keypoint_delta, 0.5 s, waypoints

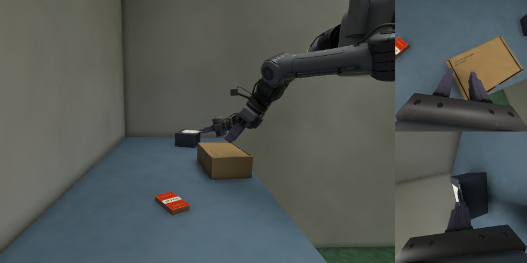R 31 240 1315, -92 30 25, 29 95 -8, 0. L 122 175 850, -52 82 24, 41 0 91, 37. Base. Camera 325, 0 18 98, 100 -3 0

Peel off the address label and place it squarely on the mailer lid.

R503483499502506499499498499 L500500500 B500500500
